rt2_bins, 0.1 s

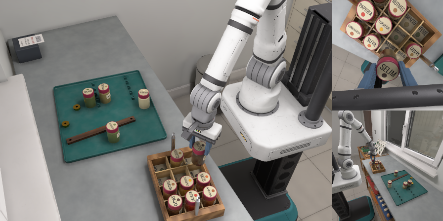R 379 175 174, 0 0 -100, 64 -77 0, 44. Base. Camera 714 812 1071, -23 -66 -71, -95 32 0

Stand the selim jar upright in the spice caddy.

0 128 128 120 128 128 128 175 128 128 128
